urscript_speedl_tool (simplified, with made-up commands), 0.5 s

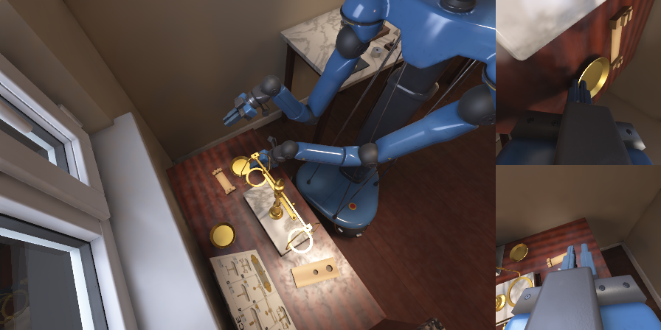R -131 788 638, -79 56 -26, -32 0 95, 13. L -41 1031 559, -71 70 5, -70 -71 5, 3. Base. Camera 1054, -6 88 48, 100 6 0

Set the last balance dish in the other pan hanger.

right: speedl(in_tool([-0.021, -0.087, 0.068, 0.21, -0.15, -0.53]), a=5)
right: rq_move(219)
left: speedl(in_tool([0.015, 0.038, -0.088, 0.01, 0.00, 0.00]), a=5)
left: rq_move(254)
set_base([0.000, 0.000, 0.000])
